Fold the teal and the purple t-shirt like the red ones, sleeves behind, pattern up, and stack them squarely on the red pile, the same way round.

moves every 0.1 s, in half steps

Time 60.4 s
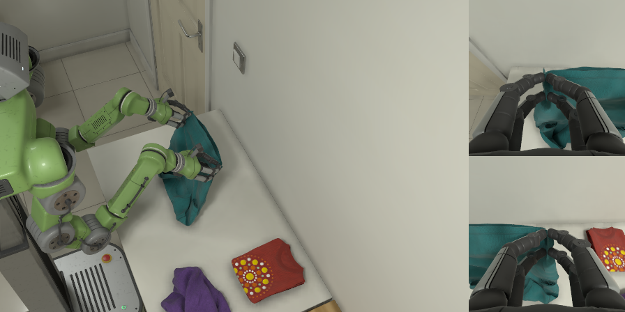C553 R500844501571561535544500410000t518493647i518507648m482508648r482492647e409852440 L473844557571561534543500410000t518505647i518490647m482491648r482507647e368852524

R482448492505500489500 L481448493506500487500
R484446492505500489500 L482448492505500489500
R484446492506500487500 L484446492505500489500
R484446492506500487500e497500501 L484446492505500489500
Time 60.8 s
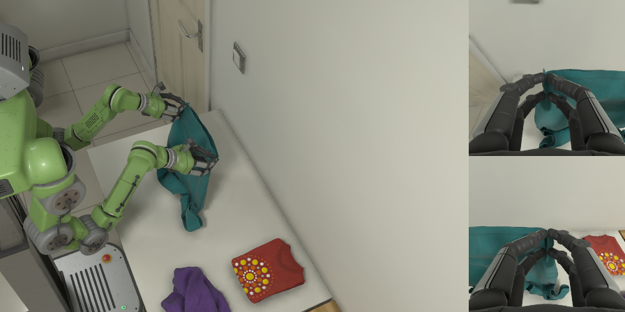C553 R497832499576553537544500410000t518493647i518507648m482508648r482492647e407852439 L469832556576554536543500410000t518505647i518490647m482491648r482507647e366851524

R484446492505500489500e501498503 L484446491506500487500
R485446493505500489500e502496505 L486446491505500489500
R485446493505502489500e504496506 L485446493507500490500
R485446493505500489500 L485446493507500490500
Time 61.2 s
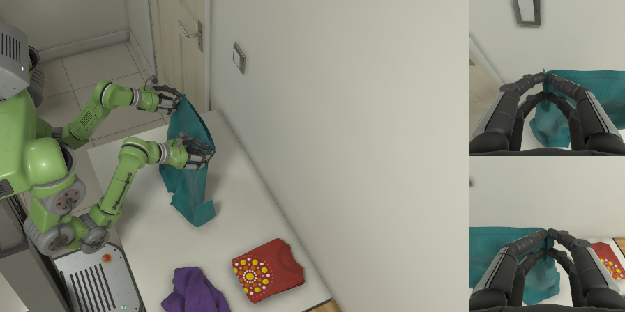C553 R494821498580546538543500410000t518493647i518507648m482508648r482492647e408851440 L467821554580546538543500410000t518505647i518490647m482491648r482507647e366850524

R485444493505500489500 L485444493505500489500
R485444493505500489500 L485444493505500489500
R485446493505500489500 L487446494505500489500
R488448492505500489500 L487448494505500489500
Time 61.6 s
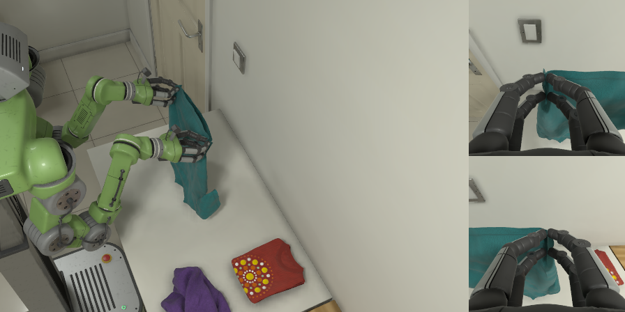C553 R491809497583538540543500410000t518493647i518507648m482508648r482492647e409849441 L464809553583538540543500410000t518505647i518490647m482491648r482507647e368848524

R489452495504500491500 L489450495504500491500e520496500
R491456496503500493500 L491456496504500491500
R493462497505500494500 L493464497503500493500
R493470497 L493470497503500495500
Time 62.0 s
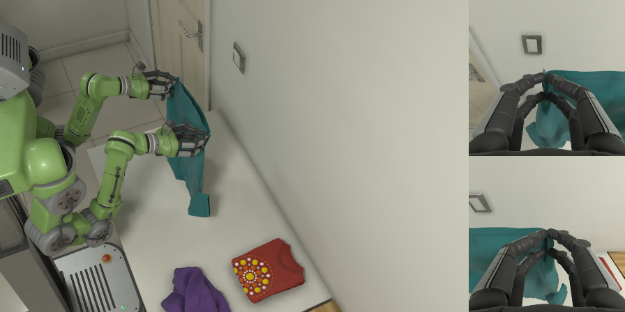C553 R490801496585533541543500410000t518493647i518507648m482508648r482492647e411848444 L463801553585533541543500410000t518505647i518490647m482491648r482507647e371847524

R493476497502500496500 L493474497502500496500
R495484497502500496500 L495482497
R496490498 L496490498501500498500
hold
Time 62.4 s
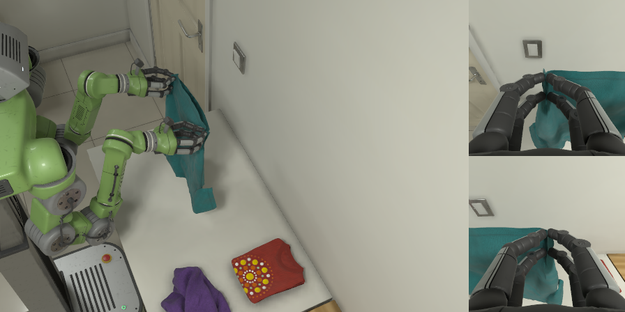C553 R490798496586531541543500410000t518493647i518507648m482508648r482492647e411847445 L462798553586531541543500410000t518505647i518490647m482491648r482507647e372846524

hold
hold
hold
R496498498 L497498497
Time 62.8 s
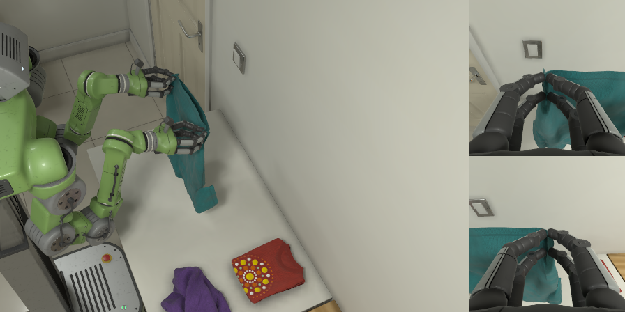C553 R490798496586531541543500410000t518493647i518507648m482508648r482492647e411847445 L463798553586531541543500410000t518505647i518490647m482491648r482507647e372846524

L495498496
hold
R496498498
hold
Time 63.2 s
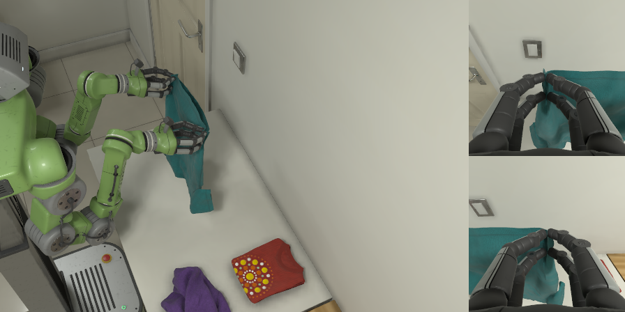C553 R489798496586531541543500410000t518493647i518507648m482508648r482492647e411847445 L462798552586531541543500410000t518505647i518490647m482491648r482507647e372846524

hold
hold
hold
B499500500
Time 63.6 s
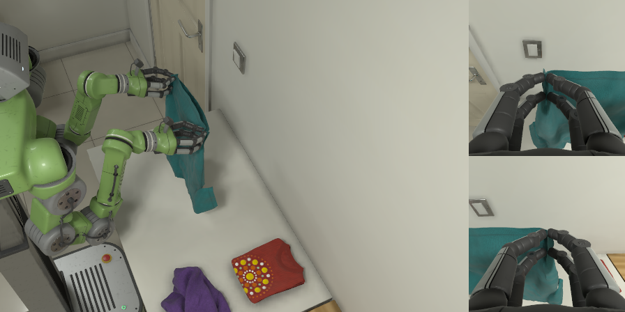C553 R489798496586531541543500410000t518493647i518507648m482508648r482492647e411847445 L462798552586531541543500410000t518505647i518490647m482491648r482507647e372846524

B493500500
B482499500
B470499500
L485492493 B460499500
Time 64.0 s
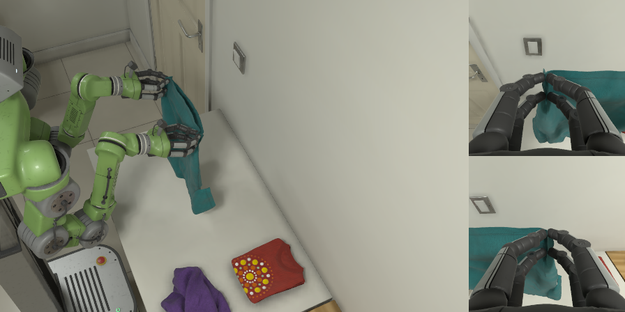C553 R483798493586531541543500410000t518493647i518507648m482508648r482492647e405847441 L456798549586531541543500410000t518505647i518490647m482491648r482507647e366846520

B450499500
B442498499
B437498499
B435499500
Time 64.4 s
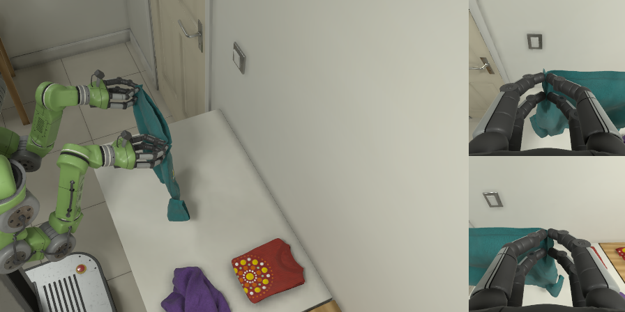C553 R459797480586531541543500410000t518493647i518507648m482508648r482492647e384847431 L432797537586531541543500410000t518505647i518490647m482491648r482507647e345846510

B433499500
B433498500
B436498500
B441498500
